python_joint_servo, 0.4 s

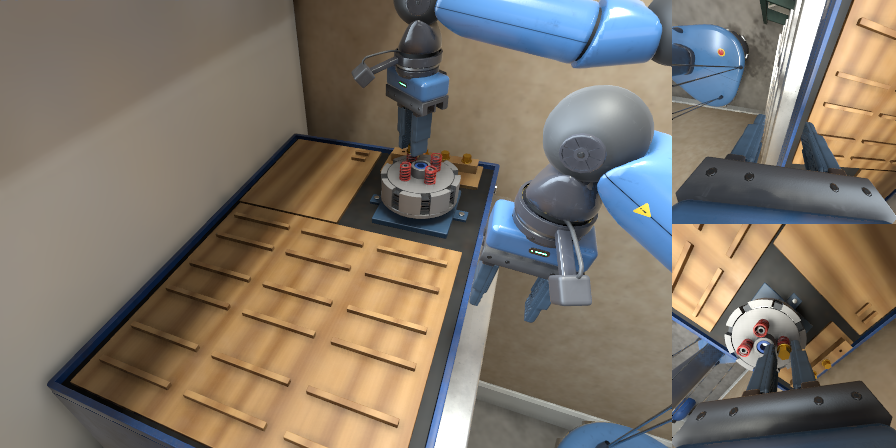R joints -18 46 56 0 -102 135, 655 -27 118, 0 0 -100, 90 -44 0, 22. L joints -4 -2 123 0 -113 -71, 426 189 82, 13 -1 -99, 96 25 13, 52. Torso joints 832. Base. Camera 384 557 476, 47 -61 -64, -82 -57 -6
right.servo_j([-0.318, 0.806, 0.974, -0.001, -1.783, 2.348])
right.gripper.move(0.022)
left.servo_j([-0.074, -0.034, 2.140, 0.003, -1.970, -1.242])
left.gripper.move(0.052)
torso.move(0.832)
base.move(0.000, 0.000, 0.000)

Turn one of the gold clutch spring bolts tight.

right.servo_j([-0.315, 0.806, 0.975, 0.002, -1.783, 1.482])
